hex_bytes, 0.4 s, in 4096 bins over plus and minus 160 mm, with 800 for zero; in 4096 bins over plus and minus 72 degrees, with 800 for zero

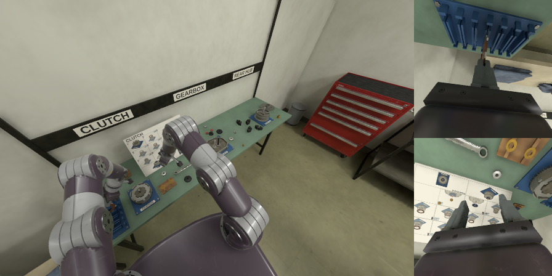R -255 724 508, -31 89 34, -41 20 -89, 69. L -531 770 255, -48 79 -38, 62 0 -79, 3. Base. Camera 894, 0 72 69, 100 0 0

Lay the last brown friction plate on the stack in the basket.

8008017FF80080080044186086C49192A85475CFFF800800800
